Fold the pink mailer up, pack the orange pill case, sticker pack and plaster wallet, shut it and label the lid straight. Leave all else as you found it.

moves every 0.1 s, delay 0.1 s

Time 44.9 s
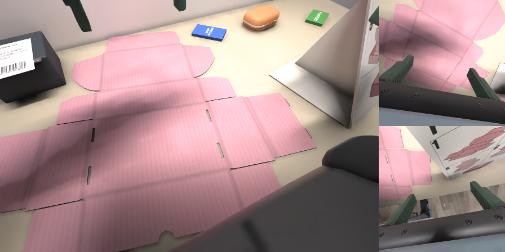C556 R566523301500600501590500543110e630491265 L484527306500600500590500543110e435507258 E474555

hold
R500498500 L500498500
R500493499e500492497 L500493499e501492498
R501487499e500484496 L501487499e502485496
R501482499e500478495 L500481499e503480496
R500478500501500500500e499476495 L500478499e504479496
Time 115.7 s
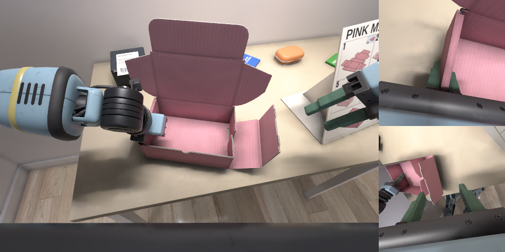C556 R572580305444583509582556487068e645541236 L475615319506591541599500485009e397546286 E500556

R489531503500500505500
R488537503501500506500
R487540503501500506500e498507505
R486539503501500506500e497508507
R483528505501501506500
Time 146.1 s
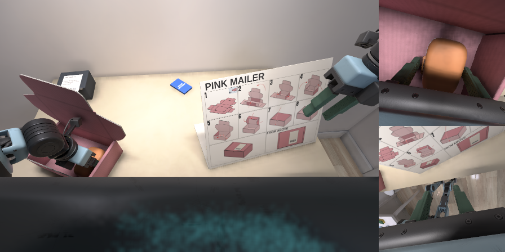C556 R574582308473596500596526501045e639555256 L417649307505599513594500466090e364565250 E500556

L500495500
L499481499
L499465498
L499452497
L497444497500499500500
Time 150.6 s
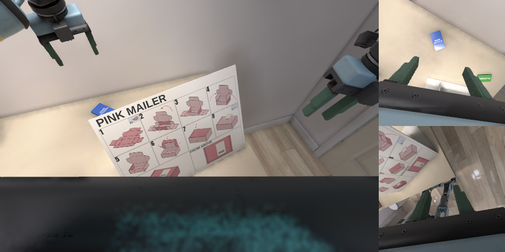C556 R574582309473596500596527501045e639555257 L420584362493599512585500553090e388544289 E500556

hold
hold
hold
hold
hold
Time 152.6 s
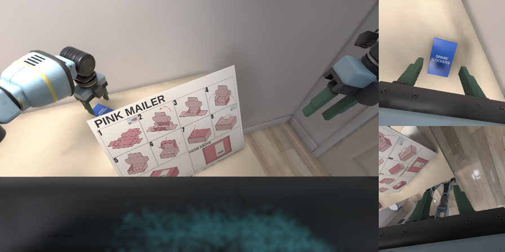C556 R574582309474596500596526501045e639555257 L411643365488599506545500589073e398569289 E500556

L500519500
L500509500
hold
hold
hold
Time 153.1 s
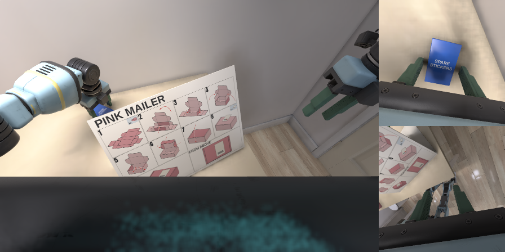C556 R574582309474596500596526501045e639555257 L411650365488599506545500589073e401573290 E500556

L500500501500500500497
L500501501
L501502500500500500497
hold
L500501500500500500497
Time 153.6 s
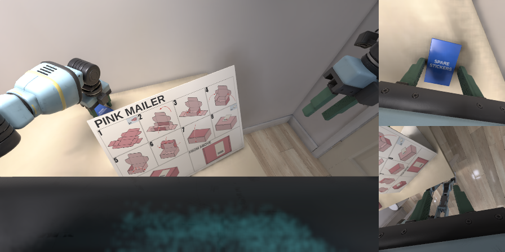C556 R574582309474596500596526500045e639555257 L411651365488599506545500589067e402574290 E500556

L500501500
L500502500500500500497
hold
L500500500500500500497
hold
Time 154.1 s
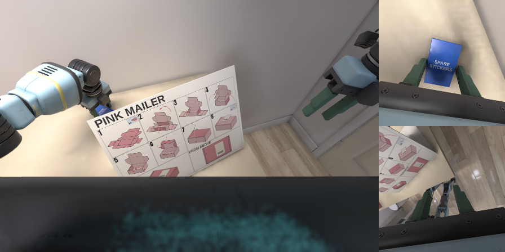C556 R574582309474596500596526501045e639555257 L411651365488599506545500589058e402574290 E500556

L500500500500500500497
hold
L500500500500500500497
hold
L500500500500500500497
hold
L500500500500500500497
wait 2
L500485500
L500467500500502500500e485483499
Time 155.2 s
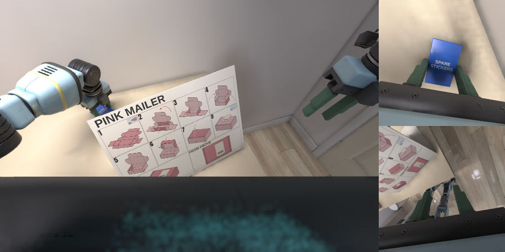C556 R574582309474596500596526501045e639555257 L411651365488599506545500589054e402574290 E500556

L499452501500507500500e480475498
L500445500500512500500
L500441500500516500500
L500439501499517500500
L500440501499517500500
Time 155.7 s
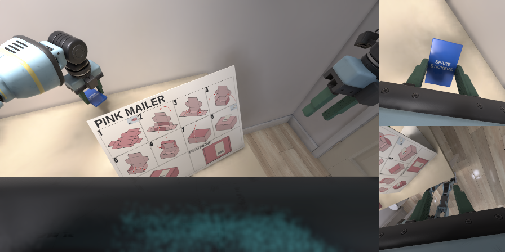C556 R574582309473596500596527501045e639555257 L411625365489599509559499580054e392562288 E500556

L501441500500517500500e491472499
L500441500500517500500
L500441499499517500500
L499446494499516500500
L498451487500518500500
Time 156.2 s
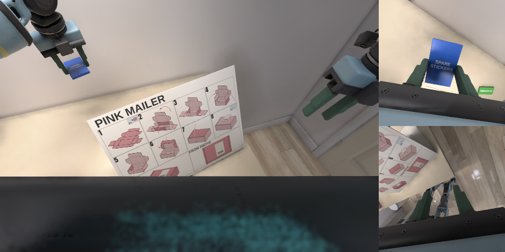C556 R574582309474596500596526501045e639555257 L411592365492599512582500557054e388548288 E500556

L497460478500525499500
L495469471499531500500e477488479
L494476464499533500500e474491474
L493481459499534500500e473495470
L493482456500535499500e474496468
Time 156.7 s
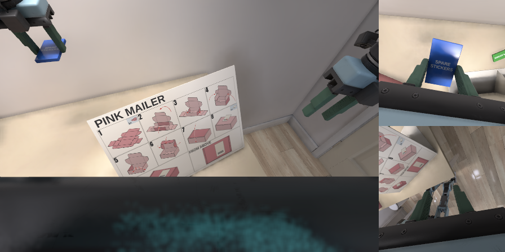C556 R574582309473596500596527500045e639555257 L410572352498599514599500510054e377540278 E500556

L493483456499533499500
L494486463499528500500
L496489472499522500500
L498495485499512500500
L499498495500504500500
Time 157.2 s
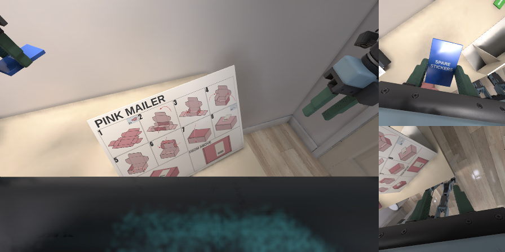C556 R574582309473596500596527501045e639555257 L406563331506599513589500455054e366539263 E500556

hold
hold
hold
B498504506
B494510517
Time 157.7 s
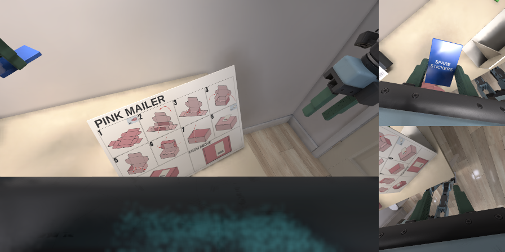C556 R574582309473596500596527501045e639555256 L406563329506599512588500452054e366539262 E500556

B489517529
B484522538
B481527546
B479530552
B478532555
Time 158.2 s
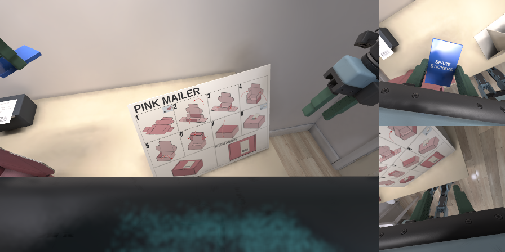C556 R574582309473596500596527501045e642555255 L406563329506599512588500452054e368539266 E500556

B478532555
B478531553
L501500500 B480528549
B484523541
B488518532
